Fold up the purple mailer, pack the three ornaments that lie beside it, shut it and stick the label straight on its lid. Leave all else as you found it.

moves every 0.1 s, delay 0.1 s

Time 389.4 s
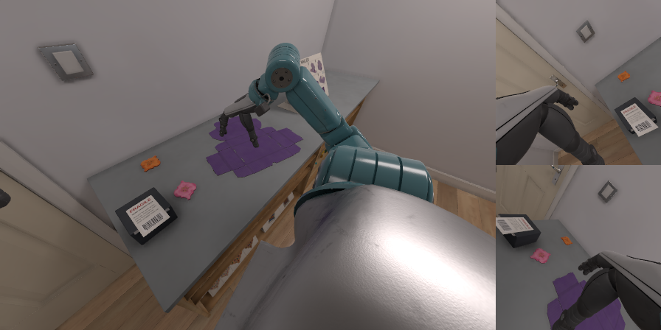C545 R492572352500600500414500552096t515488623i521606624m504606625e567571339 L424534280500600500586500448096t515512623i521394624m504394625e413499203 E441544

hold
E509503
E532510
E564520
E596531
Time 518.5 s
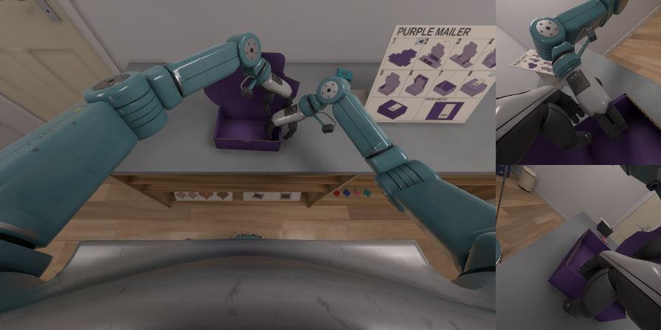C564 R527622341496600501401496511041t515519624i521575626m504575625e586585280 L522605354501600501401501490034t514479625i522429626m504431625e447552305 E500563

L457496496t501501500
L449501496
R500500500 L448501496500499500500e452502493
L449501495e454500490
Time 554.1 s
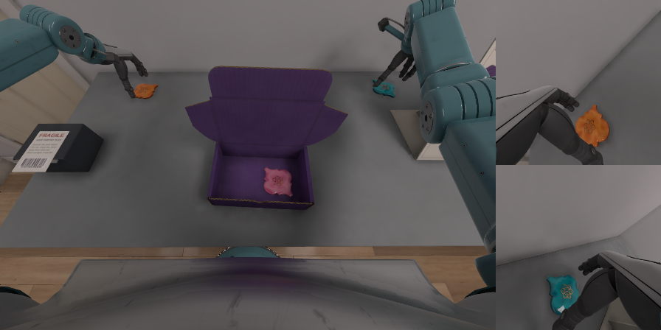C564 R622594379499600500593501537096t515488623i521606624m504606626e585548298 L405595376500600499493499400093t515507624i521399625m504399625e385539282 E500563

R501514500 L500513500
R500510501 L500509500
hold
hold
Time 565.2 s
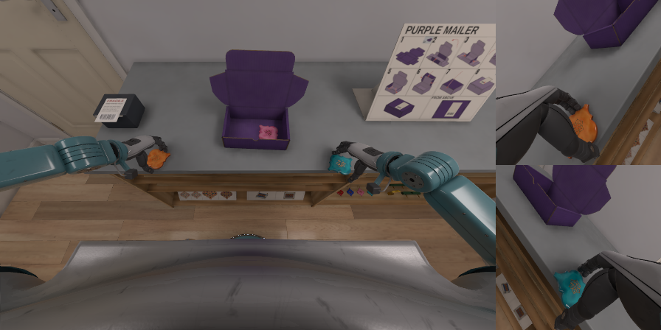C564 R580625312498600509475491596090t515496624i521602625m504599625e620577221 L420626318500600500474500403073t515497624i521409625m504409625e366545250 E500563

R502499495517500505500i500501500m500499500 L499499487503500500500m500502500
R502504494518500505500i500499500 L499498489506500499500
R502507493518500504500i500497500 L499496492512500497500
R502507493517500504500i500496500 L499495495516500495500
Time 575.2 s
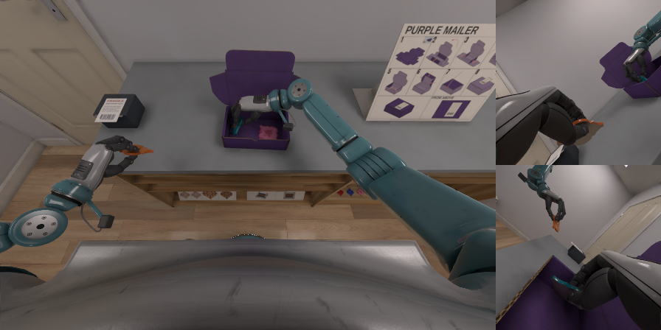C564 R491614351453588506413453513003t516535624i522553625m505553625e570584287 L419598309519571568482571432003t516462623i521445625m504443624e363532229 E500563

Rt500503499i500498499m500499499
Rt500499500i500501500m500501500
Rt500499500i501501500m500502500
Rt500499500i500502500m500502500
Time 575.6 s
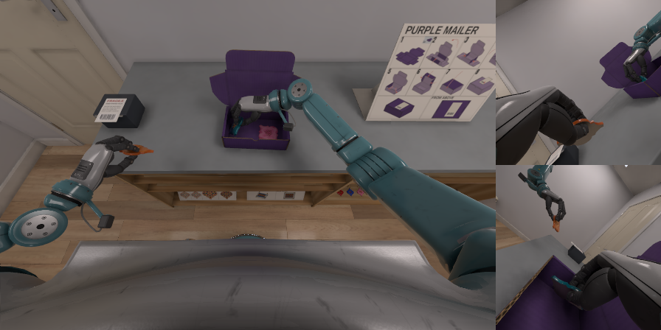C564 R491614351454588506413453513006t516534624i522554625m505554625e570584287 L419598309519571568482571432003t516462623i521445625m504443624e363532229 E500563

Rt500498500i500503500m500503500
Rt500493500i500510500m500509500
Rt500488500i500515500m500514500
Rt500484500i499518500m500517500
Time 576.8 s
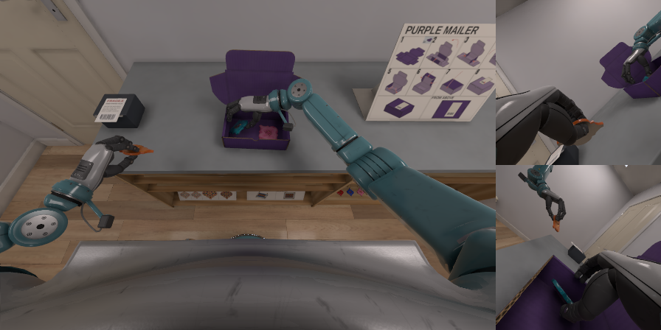C564 R491614351454588506413453513055t515510624i522580625m504580625e570584287 L419598309519571568482571432003t516462623i521445625m504443624e363532229 E500563

R503503500
R505504499
R507505499
R507505499
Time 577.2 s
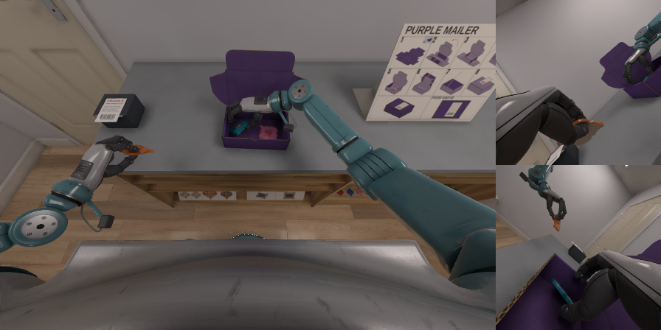C564 R492615351454588506413453513055t515510624i522580625m504580625e571585286 L419598309519571568482571432003t516462623i521445625m504443624e363532229 E500563

R507506500
R506507499
R506507499
R506508499t500501500
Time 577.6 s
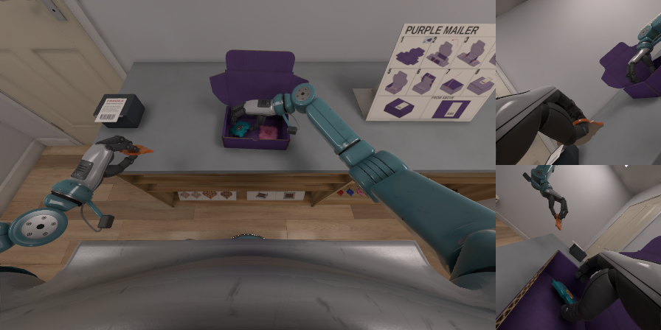C564 R495618350454588506413453513055t515510624i522580625m504580625e572585285 L419598309519571568482571432003t516462623i521445625m504443624e363532229 E500563

R507508499t500502500
R507507499t500503500
R507505499
R507503499 Li499514494m500502500
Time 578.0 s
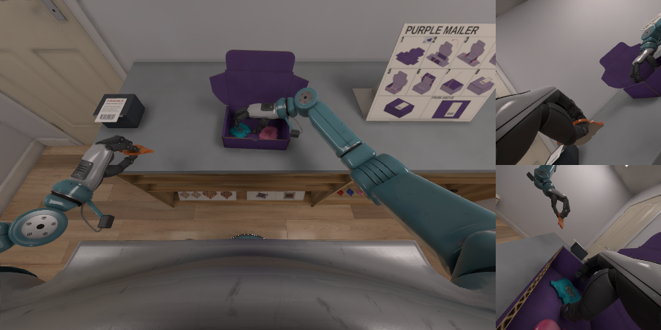C564 R497620350454588506413453513054t515511624i522580625m504580625e573586284 L419598309519571568482571432003t516462623i521445625m504443624e363532229 E500563

R507502499
R507498499
R506486499t499498500e512496501
R505473499e515492503 Lt503487496i500515493m500503499
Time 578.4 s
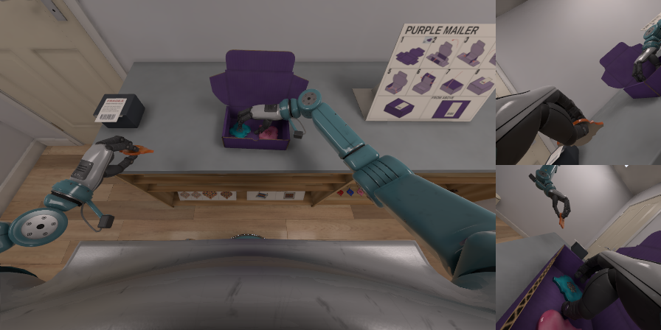C564 R500621349454588506413453513051t516515624i522580625m504580625e575587283 L419598309519571568482571432003t515462623i520445625m504443624e363532229 E500563

R509464497
R513459495
R518459493
R524462491
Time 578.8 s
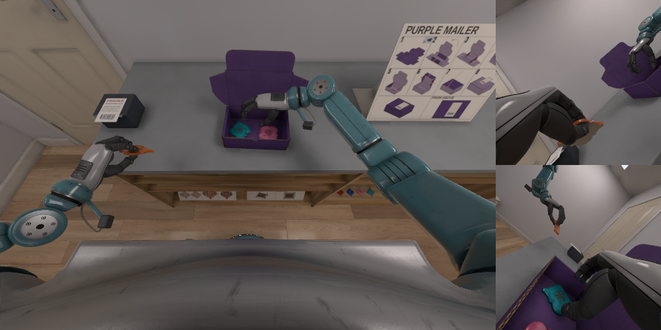C564 R504607348454588507412453513052t515513624i522580625m504580625e583583284 L419598309519571568482571432003t516463623i520446625m504444624e363532229 E500563

R532470489
R539479487
R543486486
R539490488
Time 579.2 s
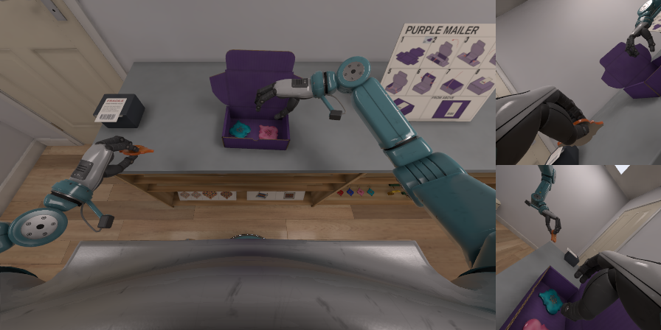C564 R517594344454588507412453513052t515513624i522580625m504580625e594580280 L419598309519571568482571432003t516463623i520446625m504444624e363532229 E500563

R523494493
hold
R500500500500500500500
hold
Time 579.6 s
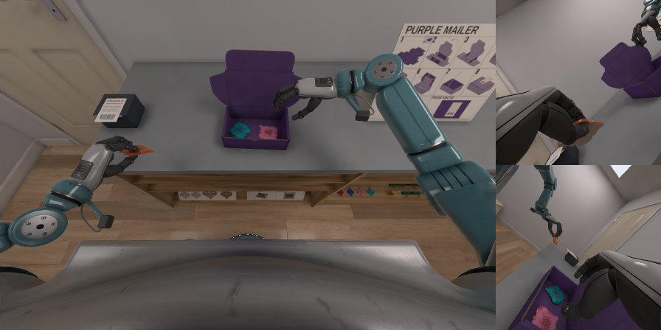C564 R528591340454588507413453513052t515513624i522580625m504580625e601578276 L419598309519571568482571432003t516463623i520446625m504444624e363532229 E500563

L501499500500500501500
L508498506498503504500
L518497513496509509500
L524496517495512512500t501487496i500515494m500502499
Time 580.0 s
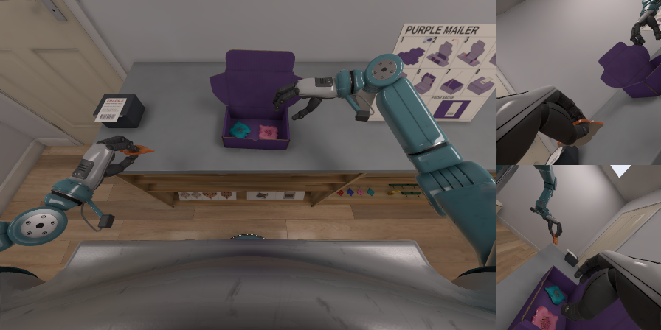C564 R528591340454588507413453513052t515513624i522580625m504580625e601578276 L420598310518572567479569431003t516463623i520446625m504444624e363532229 E500563

L526495518494513513500
L526495518494513513500
L526494517494513512500t502486495i498513494
L525495516494513512500
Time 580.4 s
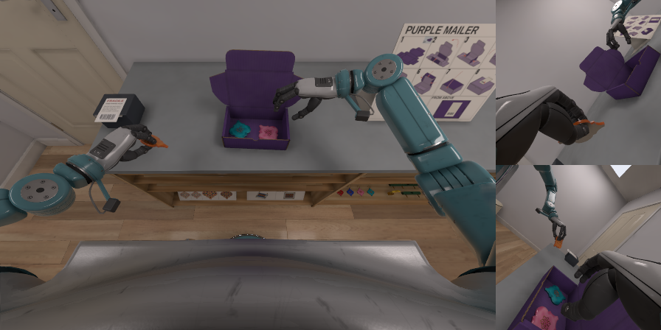C564 R528591340454588507413453513052t515513624i522580625m504580625e601578276 L431597317515580558455558432003t515463623i522447625m504443625e363536234 E500563

L524495516495512511500
L525495516495512511500
L526496517494513512500e508509537
L527496517494514513500
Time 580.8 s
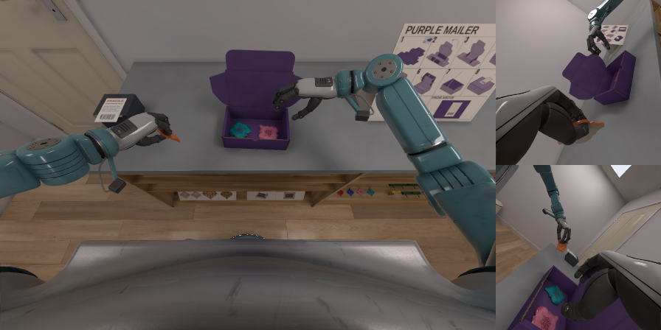C564 R528591340454588507413453513052t515513624i522580625m504580625e601578276 L441595324511587549435544438003t515463623i521447625m504443625e364542244 E500563

L527496517494514513500
L527496516494513513500
L528496517494514513500
L532496518493515511500
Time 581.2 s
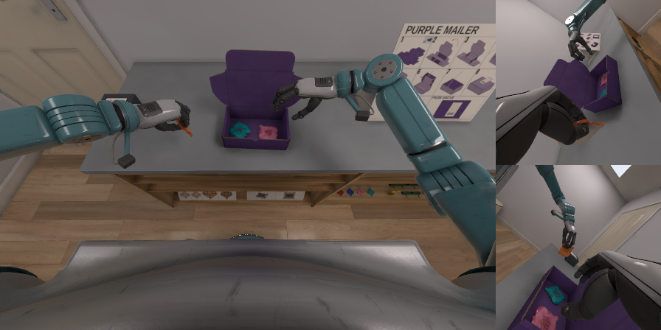C564 R528591340454588507413453513052t515513624i522580625m504580625e601578276 L452593331503592540417525449003t515463623i521447625m504443625e370542262 E500563

L538497520493516507500
L543498519493516501500
L544500517493514494500
L543501514493513489500
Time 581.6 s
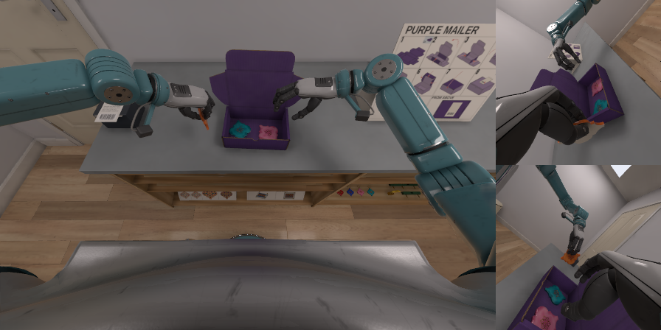C564 R528591340454588507413453513052t515513624i522580625m504580625e601578276 L468592338501595530406511468003t515463623i521447625m504443625e382540282 E500563

L542502513494512486500
L542502513494511485500
L542503513494511485500
L543504513494512485500
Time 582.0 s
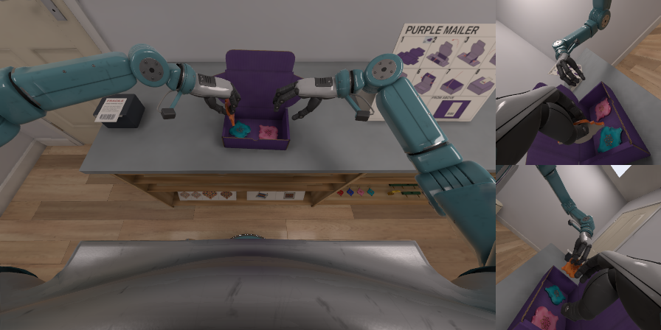C564 R528591340454588507413453513052t515513624i522580625m504580625e601578276 L486593344523596518405526483003t515463623i521447625m504443625e394546292 E500563

L544507513494512486500
L541512512495510488500
L532519508497506492500e538521507
L523525503499502496500e528516502
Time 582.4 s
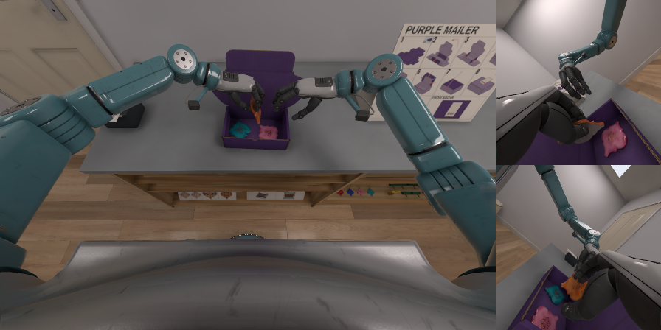C564 R528591340454588507413453513052t515513624i522580625m504580625e601578276 L505596348543590503410543496003t515463623i521447625m504443625e413559298 E500563

L516528501500500498500e521515499
L512526499
L508520499
L504513500
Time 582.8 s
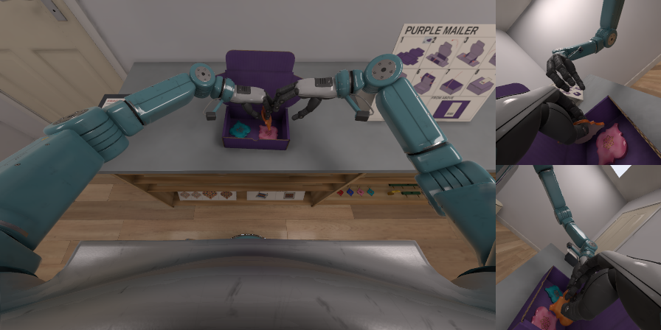C564 R528592340454588507413453513052t515513624i522580625m504580625e601578276 L513606349547588501412547497003t515463623i521447625m504443625e423566298 E500563

L503511500
L502509500
L501505500t504486495
hold
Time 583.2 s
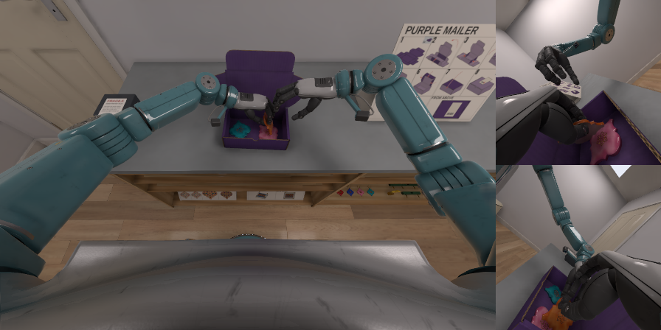C564 R528592340454588507413453513052t515513624i522580625m504580625e601578276 L515612349547588501412547497003t515463623i521447625m504443625e426569297 E500563

hold
Lt503488496i499511495
Lt501495498i500505498m500501499
Lt500501500i500499500m500499500
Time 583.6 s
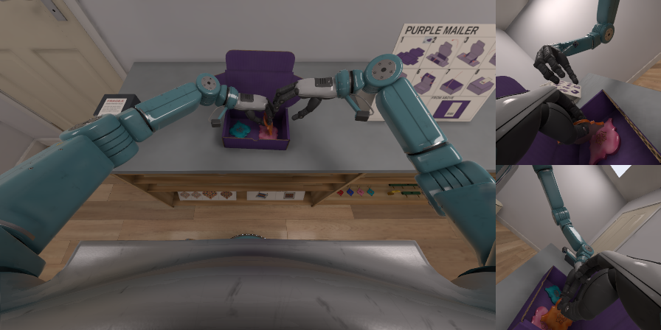C564 R528592340454588507413453513052t515513624i522580625m504580625e601578276 L515612349547588502412547497003t516463623i521446625m504443625e426569297 E500563

Lt500501500
Lt500502500i500499500m500498500
Lt500502500i500498500m500497500
Lt500504500i500495500m500495500
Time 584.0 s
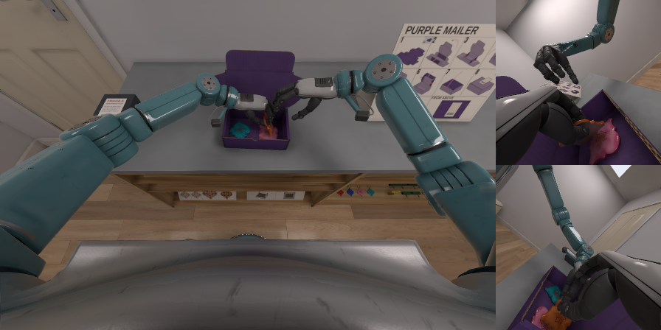C564 R528592340454588507413453513052t515513624i522580625m504580625e601578276 L515612349547588502412547497007t515465624i521444625m504442625e426569297 E500563

Lt500511501i500487500m500490501
Lt500516501i500483500m500485501
Lt500518500i500481500m500485500
Lt500513500m500488500
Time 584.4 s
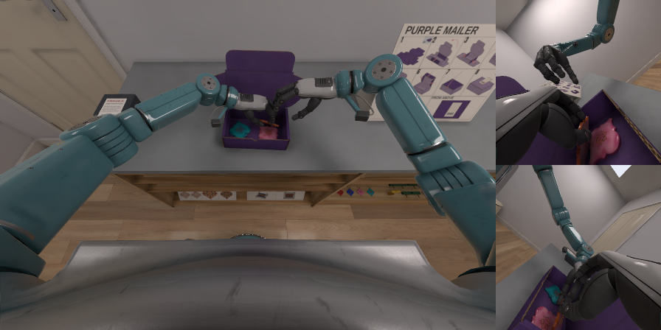C564 R528592340454588507413453513052t515513624i522580625m504580625e601578276 L515612349547588502412547497028t515475624i521433625m504432625e426569297 E500563

hold
hold
hold
Lt500499500
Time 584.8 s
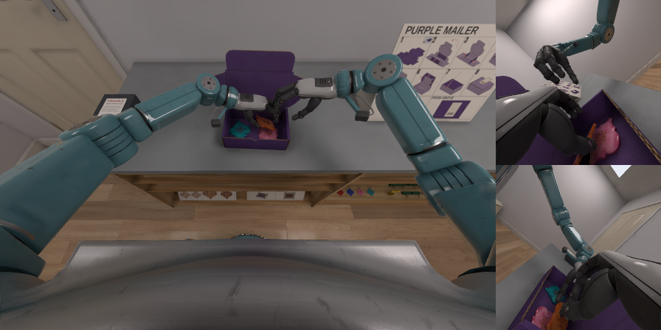C564 R528592340454588507413453513052t515513624i522580625m504580625e601578276 L515612349547588502412547497053t515488624i521420625m504420625e426569297 E500563

L500501500
L499502500
L497503500t500499500
L495503500
